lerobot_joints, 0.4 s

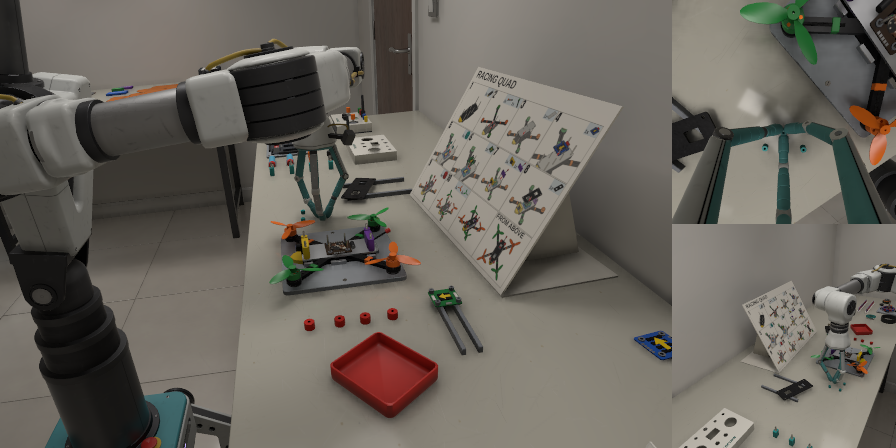R joints 108 14 -96 90 -83 86 59, 512 87 12, 0 0 -100, -95 -30 0, 4, tips 0 -8 199, 7 3 199, -9 4 199. Torso joints 211. Base. Camera 468 -859 428, 7 90 -42, 99 -11 -8
{"j1.pos": 108.2, "j2.pos": 13.8, "j3.pos": -95.7, "j4.pos": 90.2, "j5.pos": -83.1, "j6.pos": 86.4, "j7.pos": 58.5, "grip.pos": 2, "thumb_x.pos": 0.0, "thumb_y.pos": -8.4, "thumb_z.pos": 199.1, "index_x.pos": 7.0, "index_y.pos": 2.7, "index_z.pos": 199.0, "middle_x.pos": -8.5, "middle_y.pos": 4.2, "middle_z.pos": 199.0, "t1.pos": 210.9, "forward.pos": 0.0, "left.pos": 0.0, "turn_left.pos": 0.0}

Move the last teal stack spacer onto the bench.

{"j1.pos": 108.2, "j2.pos": 13.7, "j3.pos": -95.7, "j4.pos": 90.2, "j5.pos": -83.1, "j6.pos": 86.4, "j7.pos": 58.5, "grip.pos": 3, "thumb_x.pos": 0.0, "thumb_y.pos": -9.6, "thumb_z.pos": 199.1, "index_x.pos": 8.2, "index_y.pos": 3.8, "index_z.pos": 198.9, "middle_x.pos": -9.5, "middle_y.pos": 5.2, "middle_z.pos": 199.0, "t1.pos": 210.9, "forward.pos": 0.0, "left.pos": 0.1, "turn_left.pos": 0.0}
